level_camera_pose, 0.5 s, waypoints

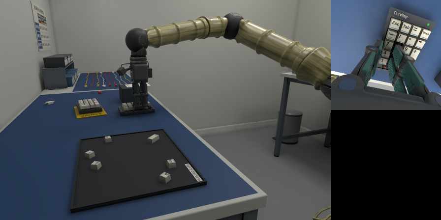R -102 219 860, 0 100 0, -28 0 96, 24. Camera 1129, 0 28 96, 100 1 0
R475555465500600500472500596024

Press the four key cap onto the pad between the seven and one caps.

R473553460
